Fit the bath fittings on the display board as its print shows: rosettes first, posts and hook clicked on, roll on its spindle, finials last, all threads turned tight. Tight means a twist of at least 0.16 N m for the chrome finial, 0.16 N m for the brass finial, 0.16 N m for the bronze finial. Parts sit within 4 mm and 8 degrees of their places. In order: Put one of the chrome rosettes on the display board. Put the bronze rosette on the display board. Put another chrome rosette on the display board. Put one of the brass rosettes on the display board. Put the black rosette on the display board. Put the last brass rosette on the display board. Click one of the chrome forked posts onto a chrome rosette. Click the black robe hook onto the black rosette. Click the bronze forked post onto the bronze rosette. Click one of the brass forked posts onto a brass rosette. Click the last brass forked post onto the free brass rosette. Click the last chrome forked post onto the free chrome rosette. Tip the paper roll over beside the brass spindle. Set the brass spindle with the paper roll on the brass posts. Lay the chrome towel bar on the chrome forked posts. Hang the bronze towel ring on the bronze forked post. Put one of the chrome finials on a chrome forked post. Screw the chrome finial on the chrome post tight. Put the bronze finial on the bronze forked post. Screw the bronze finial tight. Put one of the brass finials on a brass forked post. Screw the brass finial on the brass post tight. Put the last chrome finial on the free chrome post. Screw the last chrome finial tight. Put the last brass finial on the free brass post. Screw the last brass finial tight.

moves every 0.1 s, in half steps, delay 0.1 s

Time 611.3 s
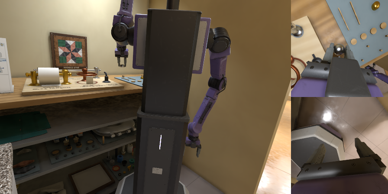C516 R594672483500600500599500490094e619537486 L452527551495590543599499514037e476410483

L345504455498412502500
L347504453498414502500e553534566
L347502451499414504500
L348502449497414504500
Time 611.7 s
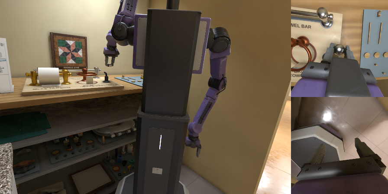C516 R594672483500600500599500490094e619537486 L427527544476590535581499558037e482414492

L348502448497414504500
L350504446498414502500
L353504444498414502500e489574605
L353504442498414502500e473582603
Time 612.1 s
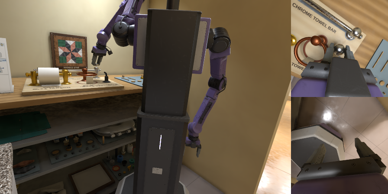C516 R594672483500600500599500490094e619537486 L407527537464590522551499586037e484420503

L353502440497414504500e457588601
L355502440497416504500e438592592
L355502440497416504500e421594582
L357502441498416502500e405594567
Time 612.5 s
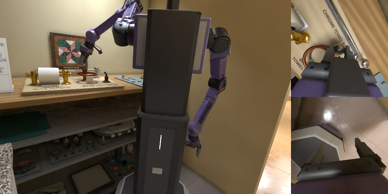C516 R594672483500600500599500490094e619537486 L384527528458590503506500600037e478433518

L357504441498414502500
L359502441498414502500
L359504441498414502500
L361504439498414502500
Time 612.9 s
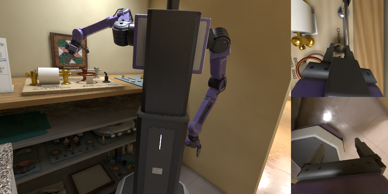C516 R594672483500600500599500490094e619537486 L359527518462590481455500589037e456450528

L363506442498414502500
L365506442498414502500
L376510448498420502500
L394514452498428502500
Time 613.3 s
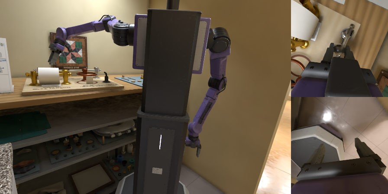C516 R594672483500600500599500490094e619537486 L337528510476590464419501559037e429462521

L424520465500452502500
L453522477
L479520489502490502500
L492516497
